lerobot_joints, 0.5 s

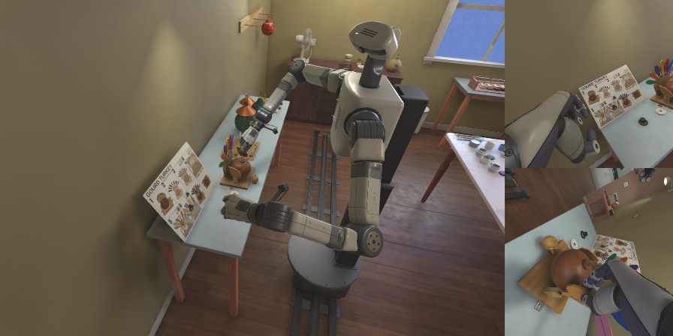R joints 82 51 -122 99 66 -6 -30, 553 -181 836, 50 -2 -87, 9 100 3, 0, tips 15 38 124, 24 54 125, 5 53 125, -10 43 56, -22 41 51. L joints -6 46 35 104 89 -74 -20, 470 441 1026, 22 -41 -88, -91 25 -34, 13, tips 17 -27 106, 18 -66 108, 7 -44 74, -10 -41 66, -21 -39 60. Torso joints 743. Base. Camera 349 1047 1708, 9 -77 -63, -99 -15 4
{"right_j1.pos": 82.0, "right_j2.pos": 51.0, "right_j3.pos": -121.6, "right_j4.pos": 99.2, "right_j5.pos": 66.0, "right_j6.pos": -6.3, "right_j7.pos": -30.3, "right_grip.pos": 0, "right_thumb_x.pos": 15.1, "right_thumb_y.pos": 38.2, "right_thumb_z.pos": 123.8, "right_index_x.pos": 23.5, "right_index_y.pos": 53.6, "right_index_z.pos": 125.4, "right_middle_x.pos": 5.2, "right_middle_y.pos": 53.2, "right_middle_z.pos": 125.1, "right_ring_x.pos": -10.2, "right_ring_y.pos": 42.6, "right_ring_z.pos": 55.7, "right_little_x.pos": -21.9, "right_little_y.pos": 41.4, "right_little_z.pos": 51.1, "left_j1.pos": -6.0, "left_j2.pos": 46.4, "left_j3.pos": 34.7, "left_j4.pos": 104.1, "left_j5.pos": 89.2, "left_j6.pos": -74.0, "left_j7.pos": -20.0, "left_grip.pos": 13, "left_thumb_x.pos": 17.3, "left_thumb_y.pos": -27.5, "left_thumb_z.pos": 106.4, "left_index_x.pos": 17.6, "left_index_y.pos": -66.3, "left_index_z.pos": 107.7, "left_middle_x.pos": 6.6, "left_middle_y.pos": -43.9, "left_middle_z.pos": 73.9, "left_ring_x.pos": -9.6, "left_ring_y.pos": -40.6, "left_ring_z.pos": 66.1, "left_little_x.pos": -21.1, "left_little_y.pos": -39.2, "left_little_z.pos": 59.9, "t1.pos": 742.5, "forward.pos": 0.0, "left.pos": 0.0, "turn_left.pos": 0.0}

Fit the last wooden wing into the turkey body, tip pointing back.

{"right_j1.pos": 91.0, "right_j2.pos": 44.9, "right_j3.pos": -137.3, "right_j4.pos": 96.9, "right_j5.pos": 72.4, "right_j6.pos": 4.1, "right_j7.pos": -31.6, "right_grip.pos": 0, "right_thumb_x.pos": 17.2, "right_thumb_y.pos": 52.4, "right_thumb_z.pos": 118.7, "right_index_x.pos": 21.7, "right_index_y.pos": 45.6, "right_index_z.pos": 122.3, "right_middle_x.pos": 5.6, "right_middle_y.pos": 46.2, "right_middle_z.pos": 121.7, "right_ring_x.pos": -10.6, "right_ring_y.pos": 42.1, "right_ring_z.pos": 56.2, "right_little_x.pos": -21.3, "right_little_y.pos": 41.0, "right_little_z.pos": 51.5, "left_j1.pos": -6.1, "left_j2.pos": 46.4, "left_j3.pos": 34.7, "left_j4.pos": 104.4, "left_j5.pos": 89.1, "left_j6.pos": -74.0, "left_j7.pos": -19.8, "left_grip.pos": 13, "left_thumb_x.pos": 17.3, "left_thumb_y.pos": -27.4, "left_thumb_z.pos": 106.3, "left_index_x.pos": 17.6, "left_index_y.pos": -66.3, "left_index_z.pos": 107.7, "left_middle_x.pos": 6.6, "left_middle_y.pos": -43.9, "left_middle_z.pos": 74.0, "left_ring_x.pos": -9.6, "left_ring_y.pos": -40.6, "left_ring_z.pos": 66.2, "left_little_x.pos": -21.8, "left_little_y.pos": -39.0, "left_little_z.pos": 59.2, "t1.pos": 742.5, "forward.pos": 0.0, "left.pos": 0.1, "turn_left.pos": 0.0}
